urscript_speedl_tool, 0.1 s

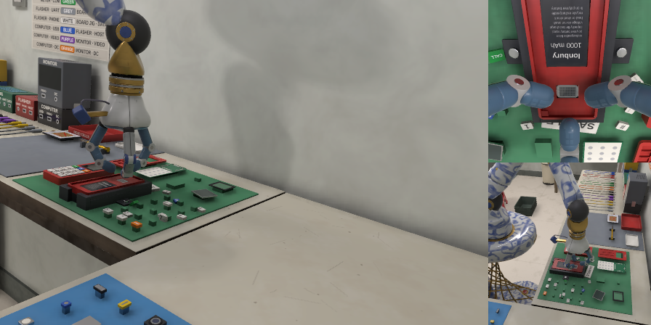R -197 232 721, 2 100 1, -43 0 90, 28, tips 0 -23 133, 19 11 133, -18 10 132. Base. Camera 1122, 3 24 97, 99 -13 0

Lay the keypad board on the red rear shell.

speedl(in_tool([-0.097, 0.092, -0.014, 0.00, 0.00, 0.00]), a=5)
rq_move(155)
set_thumb([0.000, -0.022, 0.025])
set_index([0.022, 0.009, 0.025])
set_middle([-0.023, 0.015, 0.026])
set_base([0.000, 0.000, 0.00])
